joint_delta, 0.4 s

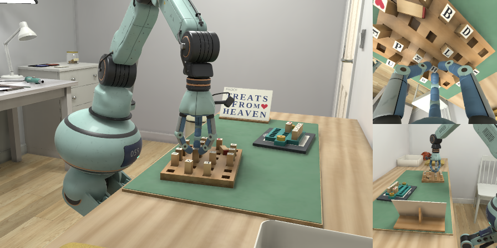R joints 42 29 87 9 57 31, 394 -363 65, 0 0 -100, 21 -98 0, 17, tips 0 -17 146, 14 8 146, -15 9 146. Torso joints 155. Base. Camera 652 -1195 345, -31 92 -24, 94 33 3

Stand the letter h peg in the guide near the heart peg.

R505466471495563493485t500501500i498498499m503498499
